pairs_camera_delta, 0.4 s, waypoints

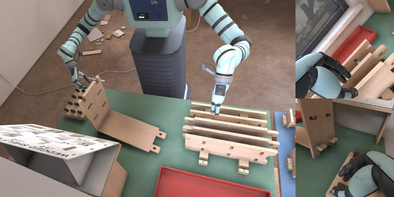R -339 -81 1102, 68 50 53, -24 84 -49, 20, tips 13 23 105, 18 55 105, 4 56 105. L 265 37 777, 16 58 80, 27 -81 53, 20, tips 13 -23 105, 18 -56 106, 3 -55 106. Base. Camera 1692, -15 -57 -81

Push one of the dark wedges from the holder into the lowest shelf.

R: position x=-10 y=-3 z=+15 rotation rx=-5.1 ry=+8.0 rz=-3.4 grip=-1 thumb thumb_x=+0 thumb_y=+0 thumb_z=-1 index index_x=+0 index_y=+0 index_z=+0 middle middle_x=+0 middle_y=+0 middle_z=-1 | L: position x=+1 y=+0 z=+0 rotation rx=+0.1 ry=+0.5 rz=+0.3 thumb thumb_x=+0 thumb_y=+0 thumb_z=+0 index index_x=+0 index_y=+0 index_z=+0 middle middle_x=+0 middle_y=+0 middle_z=-1 | base forward=+0 left=+0 turn_left=+0.0
